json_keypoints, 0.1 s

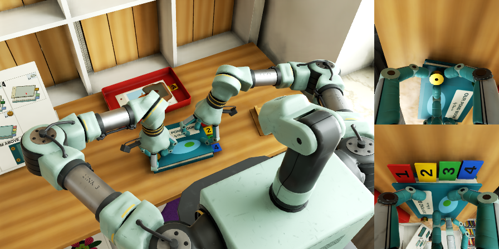R 460 -46 40, 6 40 -91, -80 56 20, 45, tips 0 -31 133, 27 15 133, -26 15 133. L 434 102 37, 1 0 -100, 84 54 1, 34, tips 0 25 132, 22 -13 133, -22 -12 133. Base. Camera -170 299 977, 56 -28 -78, -45 -89 0
{"right": {"points": [453.3, -93.9, 149.8, 486.7, -64.1, 33.8, 434.1, -27.3, 46.5], "thumb": [0.0, -30.7, 133.1], "index": [26.8, 15.4, 132.6], "middle": [-26.4, 15.2, 132.8]}, "left": {"points": [433.5, 102.0, 156.9, 457.0, 116.7, 37.0, 411.6, 87.3, 36.7], "thumb": [0.0, 25.1, 132.3], "index": [21.7, -12.5, 132.6], "middle": [-21.9, -12.4, 132.6]}, "base": [0.0, 0.0, 0.000]}

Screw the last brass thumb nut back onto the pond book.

{"right": {"points": [452.4, -94.5, 144.7, 487.2, -65.7, 28.2, 431.3, -26.4, 42.1], "thumb": [0.0, -32.3, 134.5], "index": [32.0, 16.3, 135.5], "middle": [-26.4, 15.3, 132.9]}, "left": {"points": [434.6, 103.0, 156.6, 445.6, 127.2, 36.6, 423.5, 77.9, 36.7], "thumb": [0.0, 24.2, 131.6], "index": [21.9, -12.6, 132.8], "middle": [-21.7, -12.3, 133.1]}}
